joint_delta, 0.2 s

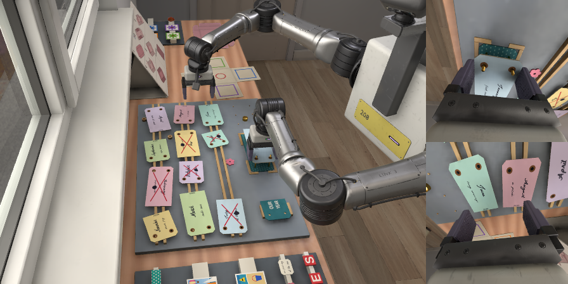R joints 99 78 -105 102 -89 83 -51, 456 -490 114, 0 0 -100, 97 -25 0, 88. L joints 77 -7 -90 96 77 -93 -2, 357 -166 67, 1 0 -100, 97 -25 1, 75. Torso joints 297. Base. Camera 862 577 894, -30 -68 -66, -92 38 3

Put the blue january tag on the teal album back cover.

L495500495498494504499495
